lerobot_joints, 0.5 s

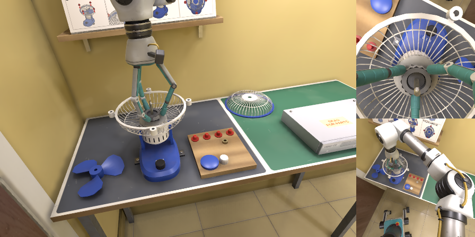R joints 76 32 -80 68 -100 89 156, 615 -142 152, -5 3 -100, 52 85 -1, 43, tips 0 -24 199, 22 14 199, -30 17 199. Torso joints 420. Base. Camera 182 63 454, 69 -45 -57, -59 -80 -8
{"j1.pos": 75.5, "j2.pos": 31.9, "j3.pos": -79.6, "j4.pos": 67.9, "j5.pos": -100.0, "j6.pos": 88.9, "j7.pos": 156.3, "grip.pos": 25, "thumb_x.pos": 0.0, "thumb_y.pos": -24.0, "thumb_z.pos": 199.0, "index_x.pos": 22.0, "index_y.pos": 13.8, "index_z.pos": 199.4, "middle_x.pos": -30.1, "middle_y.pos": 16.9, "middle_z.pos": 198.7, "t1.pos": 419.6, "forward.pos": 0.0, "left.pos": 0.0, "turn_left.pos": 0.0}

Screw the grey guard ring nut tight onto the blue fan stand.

{"j1.pos": 76.2, "j2.pos": 32.2, "j3.pos": -81.1, "j4.pos": 68.4, "j5.pos": -99.4, "j6.pos": 87.7, "j7.pos": 113.1, "grip.pos": 32, "thumb_x.pos": 0.0, "thumb_y.pos": -32.8, "thumb_z.pos": 199.1, "index_x.pos": 29.2, "index_y.pos": 17.7, "index_z.pos": 199.5, "middle_x.pos": -35.6, "middle_y.pos": 20.2, "middle_z.pos": 198.9, "t1.pos": 419.6, "forward.pos": 0.0, "left.pos": 0.0, "turn_left.pos": 0.0}
